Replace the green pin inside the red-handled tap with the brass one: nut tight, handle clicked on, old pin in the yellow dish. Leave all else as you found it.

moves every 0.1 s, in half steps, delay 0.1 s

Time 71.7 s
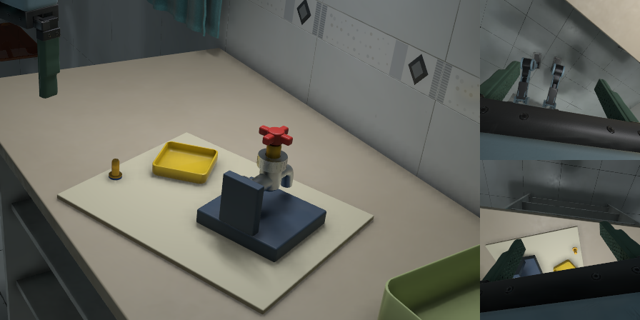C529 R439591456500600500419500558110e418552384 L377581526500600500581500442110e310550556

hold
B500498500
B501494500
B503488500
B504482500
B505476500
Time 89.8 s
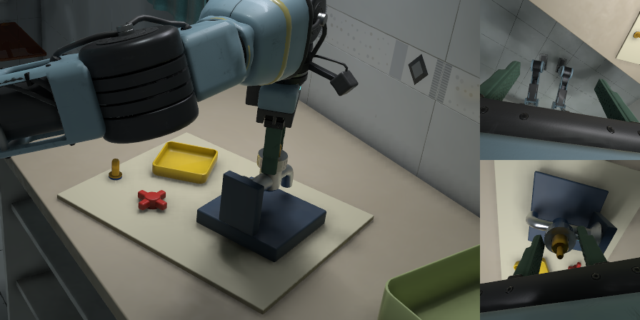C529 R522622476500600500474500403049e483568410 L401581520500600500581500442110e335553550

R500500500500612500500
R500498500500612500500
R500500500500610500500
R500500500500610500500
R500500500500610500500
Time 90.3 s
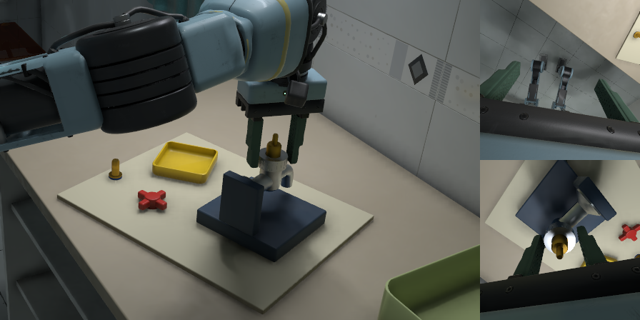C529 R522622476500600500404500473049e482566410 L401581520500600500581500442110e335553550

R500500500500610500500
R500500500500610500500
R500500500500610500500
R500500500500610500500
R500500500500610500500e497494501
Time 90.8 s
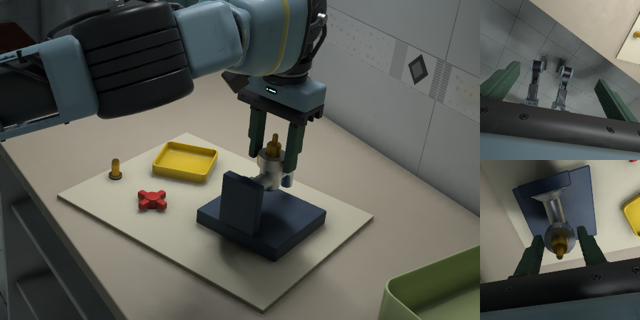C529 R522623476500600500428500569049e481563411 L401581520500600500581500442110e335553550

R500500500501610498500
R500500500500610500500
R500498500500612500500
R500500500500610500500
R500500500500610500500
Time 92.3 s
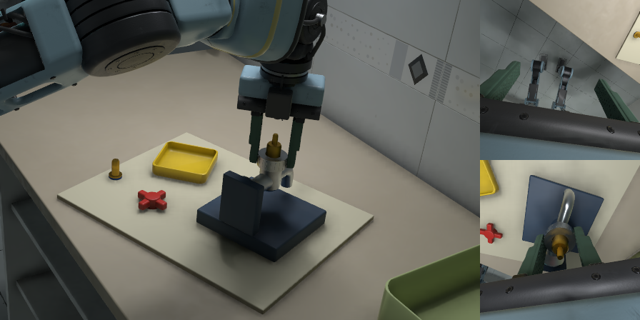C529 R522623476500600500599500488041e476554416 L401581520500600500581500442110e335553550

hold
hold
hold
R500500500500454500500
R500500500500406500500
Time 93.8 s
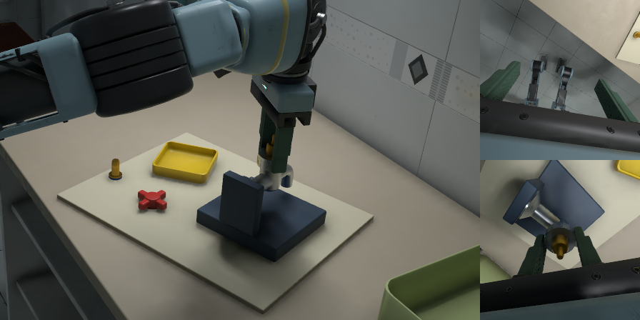C529 R522622476500600501459500591041e481563411 L401581520500600500581500442110e335553550

R500500500498388499500
R500500500498388499500
R499500502498388499500
R499500502498388499500
R499500502498386499500
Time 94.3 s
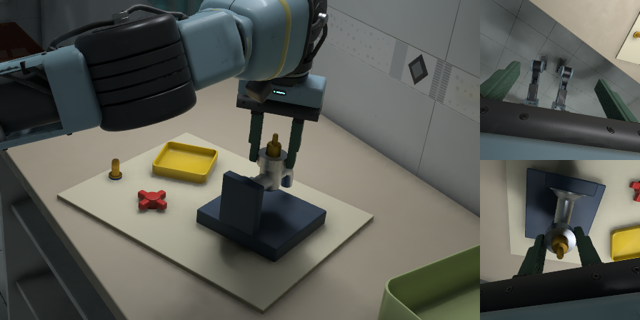C529 R522622476500600500401500510041e482566410 L401581520500600500581500442110e335553550

R499500502498386499500
R499500502500388500500
R499500502500390500500
R499500502500388500500
R499500502500388500500
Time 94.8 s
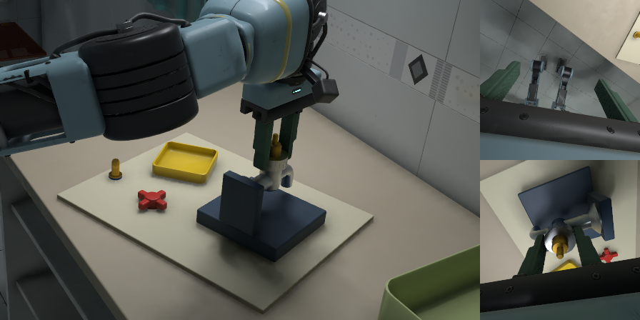C529 R522622476500600500441500419041e483568410 L401581520500600500581500442110e335553550

R499500502500388500500
R497500501500388500500
R497500501500386500500
R497500501500396500510
R497500501500438500508
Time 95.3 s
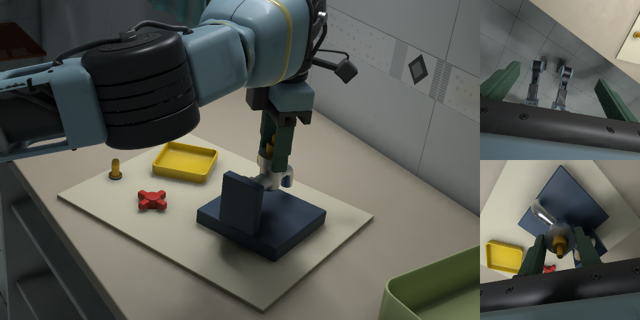C529 R522622476500600500540500409041e483570409 L401581520500600500581500442110e335553550

R500500500500490500500
R501500498500548500500
R500500500500588500500
R500500500500606500500
R500500500500610500500e499498502
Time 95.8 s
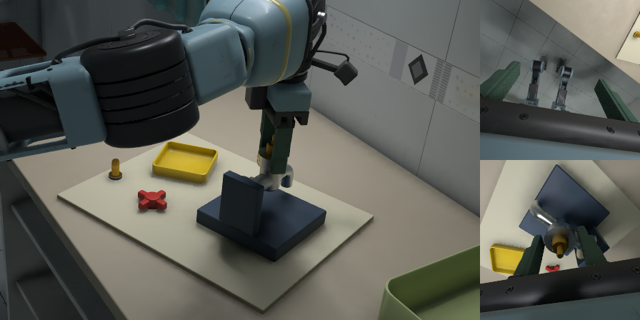C529 R522622476500600500515500401049e483569409 L401581520500600500581500442110e335553550

R500500500500612500500
R500500500500612500500
R499498502500610500500
R500500500500610500500
R500500500500612500500
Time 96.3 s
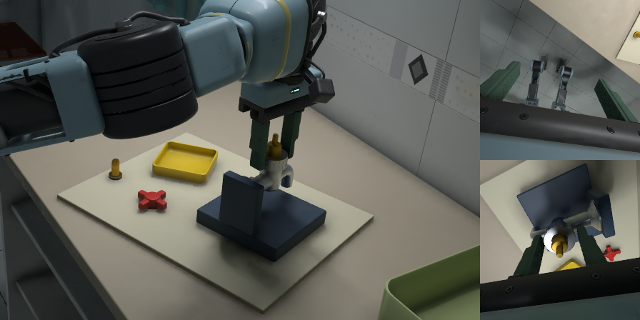C529 R522622476500600500423500437049e482568410 L401581520500600500581500442110e335553550

R500500500500612500500
R500500500501608498500
R500500500501610498500
R500500500500610500500
R500500500502610501500
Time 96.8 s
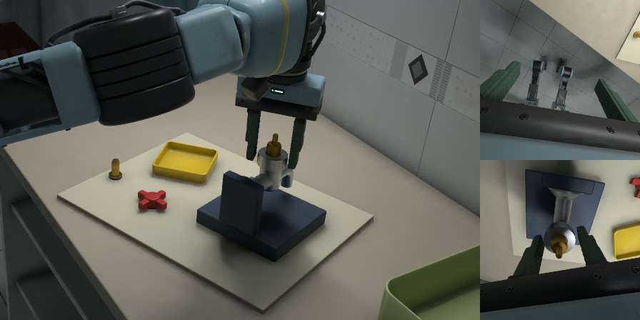C529 R522622476501600500406501535049e481565411 L401581520500600500581500442110e335553550

R500500500502610501500
R500500500500610500500
R500500500500610500500e498494504
R500500500500610500500
R500500500500610500500
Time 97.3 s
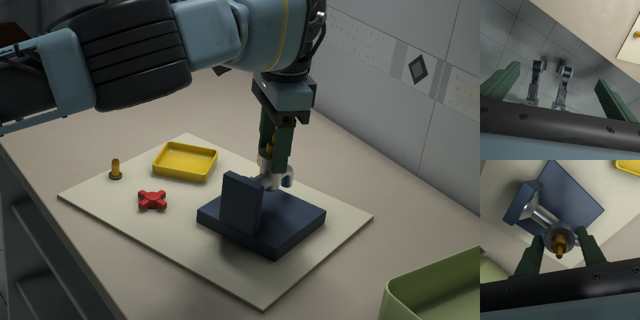C529 R522622476500600500482500598049e480562412 L401581520500600500581500442110e335553550

R500498500500612500500
R500498500500610500500
R500500500501610498500
R500500500501610498500
R500500500500608500500
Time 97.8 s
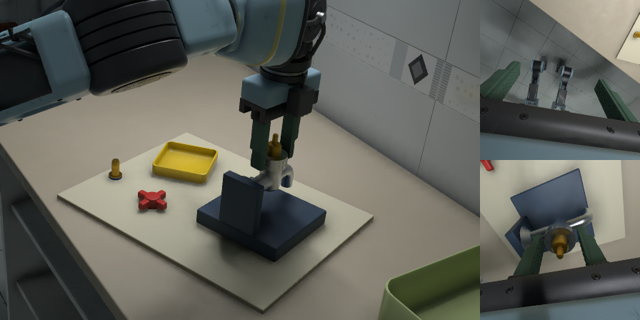C529 R522622476500600500575500566049e479558413 L401581520500600500581500442110e335553550

R500500500502612501500
R501500498500604500460
R500500500500568500460
R500500500500530500460
R500500500500508500490
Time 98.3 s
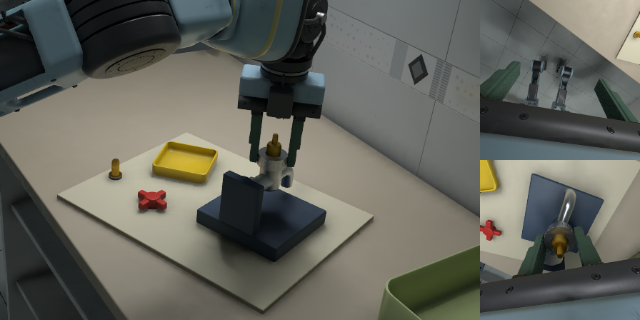C529 R522622476500600500599500490041e477555415 L401581520500600500581500442110e335553550

R500500500500502500490
R500500500500500500490
hold
hold
hold
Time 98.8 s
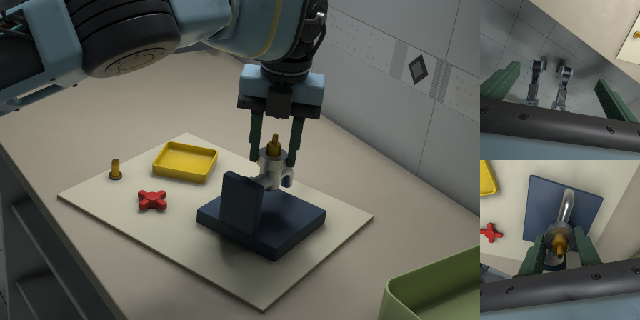C529 R522622476500600500599500488041e476554415 L401581520500600500581500442110e335553550

R500500500500452500500
R500500500500406500500
R500500500500390500500
R500500500500390500500
R500500500500388500500
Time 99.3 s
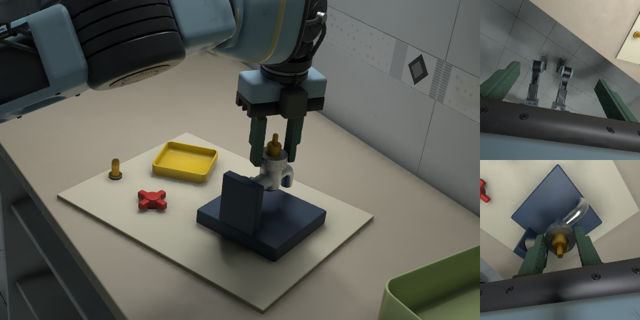C529 R522622476500600500586500550041e478557414 L401581520500600500581500442110e335553550

R500500500500386500500
R500500500500388500500
R500500500500390500500
R500500500500388500500
R500500500500386500500
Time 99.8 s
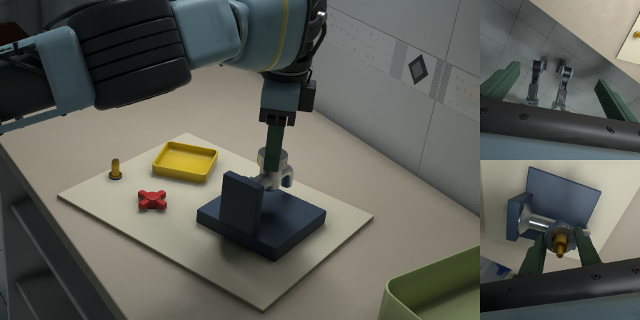C529 R522622476500600500499500600041e480561412 L401581520500600500581500442110e335553550

R500500500500390500500
R500500500500390500500
R500500500498388499500
R500500500498386499500
R500500500498388499500
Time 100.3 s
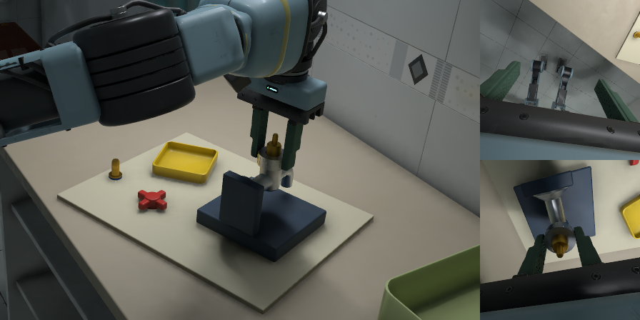C529 R522622476500600500413500549041e481565410 L401581520500600500581500442110e335553550

R500500500498388499500
R500500500498388499500
R500500500500388500500
R500500500500388500500
R500500500500386500500
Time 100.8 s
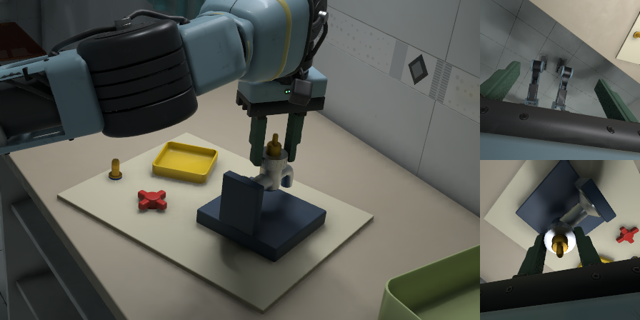C529 R522622476500600500414500449041e482567410 L401581520500600500581500442110e335553550

R500500500500388500500
R500500500500388500500
R499500502500388500500
R499500502500388500500
R500500500500388500500
